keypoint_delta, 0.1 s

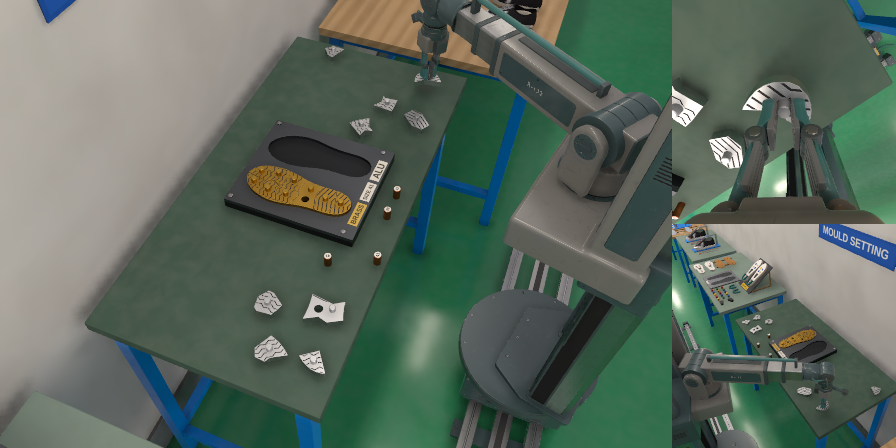R 251 1091 1383, 0 100 0, 90 0 43, 13. Base. Camera 2009, 0 79 61, 100 1 0

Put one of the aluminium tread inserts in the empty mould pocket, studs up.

R475466457509500510490500490 B500500500
